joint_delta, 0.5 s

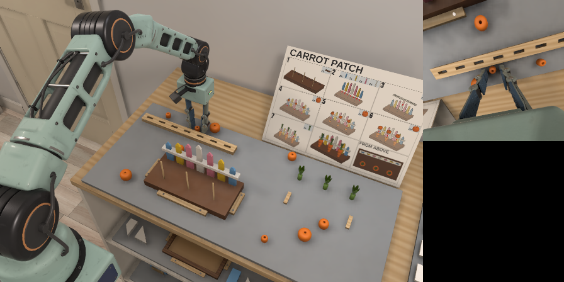R joints -11 68 -14 64 17 50 -5, 656 46 34, -1 0 -100, 0 100 0, 34. Torso joints 439. Base. Camera -95 -427 912, 59 34 -73, 47 -88 -3

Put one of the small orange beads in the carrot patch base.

R500499500501500499500482
